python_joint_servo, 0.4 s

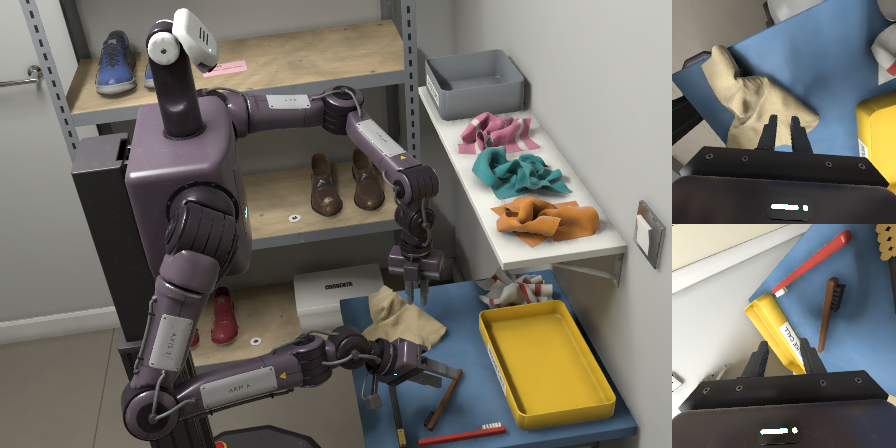R joints -33 26 0 126 0 -37 -38, 469 -273 95, 84 -1 -55, -49 44 -75, 44. L joints 81 12 -99 81 -75 -4 42, 471 -7 70, -2 -7 -100, 90 -44 1, 19. Torso joints 762. Base. Camera 240 -1318 1207, 4 82 -57, 99 -12 -9
right.servo_j([-0.569, 0.457, -0.003, 2.204, 0.008, -0.642, -0.663])
right.gripper.move(0.044)
left.servo_j([1.418, 0.216, -1.723, 1.406, -1.306, -0.071, 0.730])
left.gripper.move(0.019)
torso.move(0.762)
base.move(0.000, 0.000, 0.000)

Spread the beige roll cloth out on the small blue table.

right.servo_j([-0.582, 0.496, -0.011, 2.200, 0.024, -0.600, -0.740])
left.servo_j([1.495, 0.084, -1.839, 1.326, -1.285, -0.007, 0.732])
torso.move(0.763)
